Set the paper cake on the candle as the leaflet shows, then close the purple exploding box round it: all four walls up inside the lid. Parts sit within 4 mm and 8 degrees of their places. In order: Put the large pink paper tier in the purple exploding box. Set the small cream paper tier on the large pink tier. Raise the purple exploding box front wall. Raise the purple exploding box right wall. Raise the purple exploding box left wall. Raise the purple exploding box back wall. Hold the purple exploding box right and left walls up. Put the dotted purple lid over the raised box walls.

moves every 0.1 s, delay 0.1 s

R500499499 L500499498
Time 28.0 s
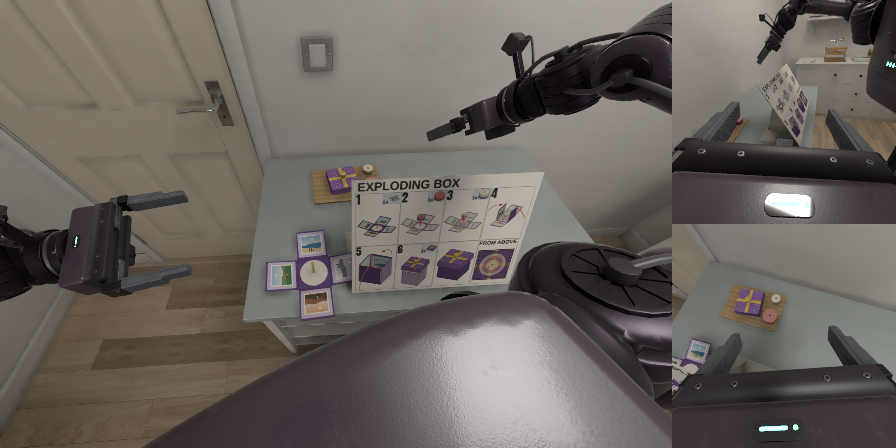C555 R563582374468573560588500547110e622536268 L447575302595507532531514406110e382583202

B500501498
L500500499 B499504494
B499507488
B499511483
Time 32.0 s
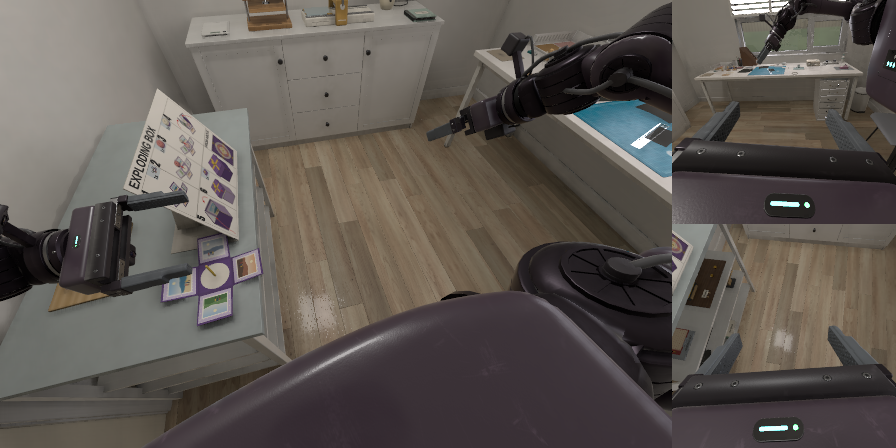C555 R563582375468573560588500547110e622536271 L447575302595507532531514406110e383583201

B498515476
B499511481
B499507487
B499504493
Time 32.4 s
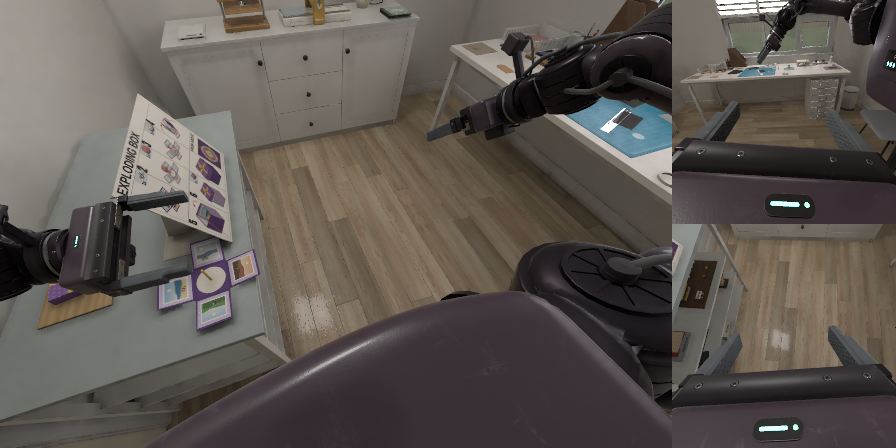C555 R563582375468573560588500547110e622536268 L447575302595507532531514406110e382583202

hold
hold
hold
hold
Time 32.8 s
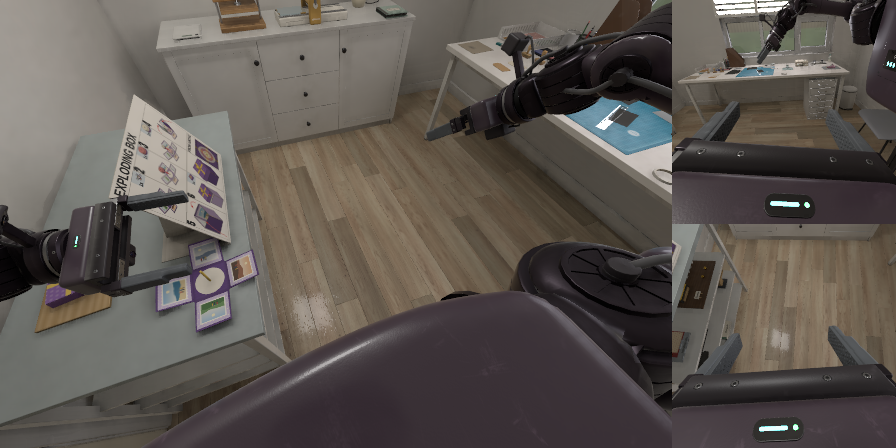C555 R563582375468573560588500547110e622536268 L446575302595507532531514406110e382583202

R500502499 L500502498
R500507498e500508502 L500507498e500508501
R500512498e500515502 L500513499e500515502
R500517499e500518502 L500517499e500519502
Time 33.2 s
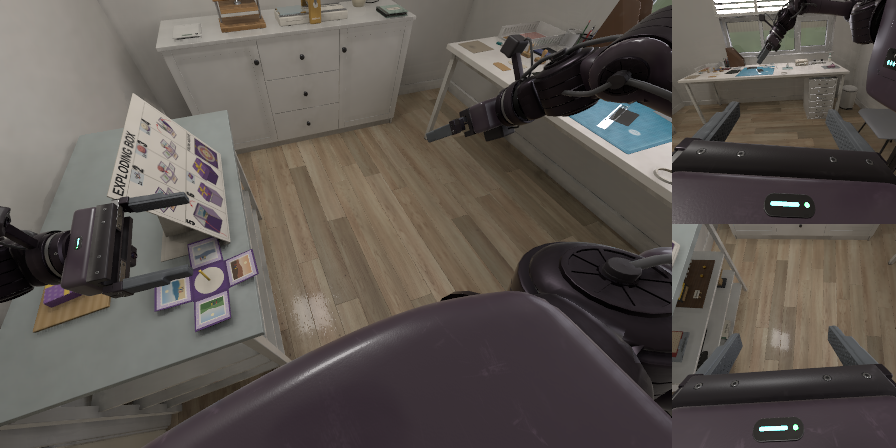C555 R563582374468573560588500547110e622535268 L447575302595507532531514406110e382582202

R500521499e500519502 L500521499e500519501
R500523499e500519501 L500523499e500519500
R499520498e500519501 L499521498e500519500
R500519498e500519502 L499519498e500519501
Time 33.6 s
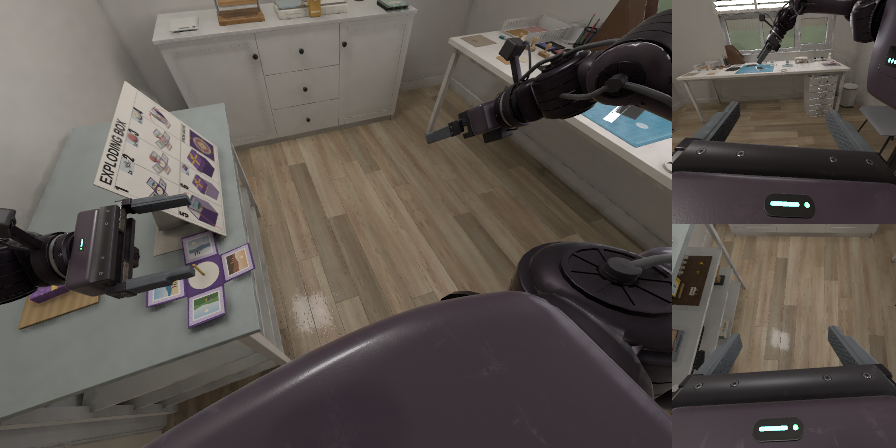C555 R563584375468573560588500547110e622535268 L447577302595507532531514406110e382582202

R500517499e500518502 L500517499e500519501
R500518499e500519502 L500518499e500519501
R500517499e500519502 L500518499e500519501
R500518499e500519502 L500518498e500519501
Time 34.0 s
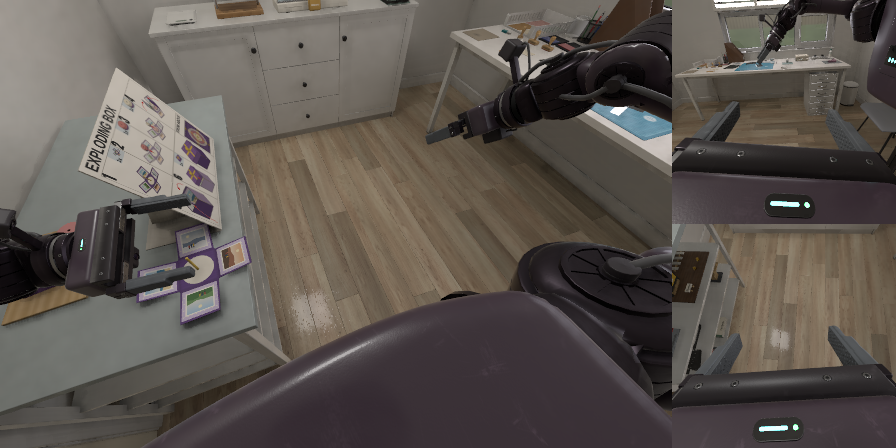C555 R563584375468573560588500547110e622535268 L446577302595507532531514406110e382583202

R500518498e500519501 L500517498e500519501
R500516498e500519501 L500517499e500519501
R500516499e500519502 L500518499e500519501
R500518499e500519502 L500519499e500519501
